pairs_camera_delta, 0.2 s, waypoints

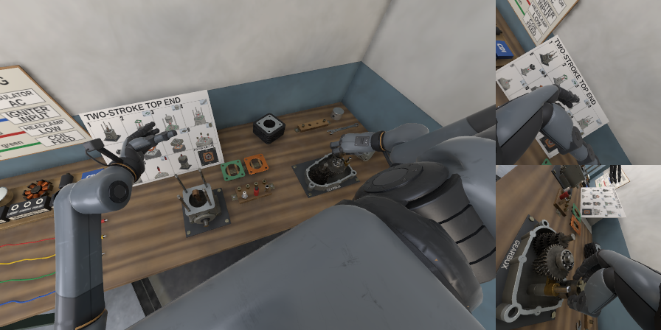R 363 -52 724, 9 11 99, -98 -18 11, 28, tips 16 24 123, 25 68 124, 6 68 125, -14 42 56. L -240 -94 522, 63 -58 51, 74 24 -63, 96, tips 17 13 122, 29 -106 123, 6 -107 125, -18 -107 121. Base. Camera 678, 0 -55 -83

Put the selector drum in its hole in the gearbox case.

R: position x=+0 y=+3 z=+4 grip=-15 thumb thumb_x=+3 thumb_y=+29 thumb_z=-10 index index_x=-1 index_y=-15 index_z=-5 middle middle_x=+0 middle_y=-16 middle_z=-6 ring ring_x=+0 ring_y=+0 ring_z=+0 | L: position x=+0 y=+0 z=+0 | base forward=+0 left=+0 turn_left=+0.0
